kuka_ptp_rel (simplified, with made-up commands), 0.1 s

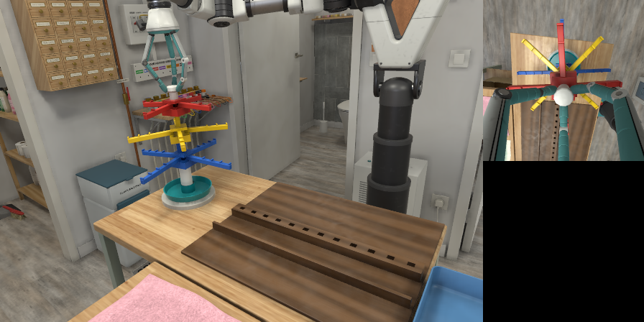R joints 78 68 -63 79 -98 105 33, 529 -469 1194, 0 1 -100, -91 41 0, 26, tips 0 -19 197, 17 10 198, -17 11 198. Torso joints 534. Base. Camera 1140 268 1339, -71 -59 -38, -61 79 -7

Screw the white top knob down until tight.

PTP_REL {A1 -0.29, A2 -0.16, A3 0.48, A4 0.01, A5 -0.37, A6 0.32, A7 12.52}
GRIP(29.8)
